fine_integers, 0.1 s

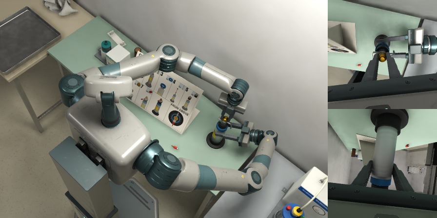R 584 -211 137, -32 89 -34, -94 -34 0, 57. L 587 -218 257, 0 0 -100, 33 -94 0, 24. Base. Camera -309 -488 1761, 41 30 -86, 67 -74 7
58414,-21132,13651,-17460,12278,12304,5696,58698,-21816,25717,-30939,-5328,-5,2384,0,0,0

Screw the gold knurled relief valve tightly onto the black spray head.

58503,-21159,13621,-17515,12316,12238,4441,58685,-21814,25701,-31045,4621,8,966,1,0,-3
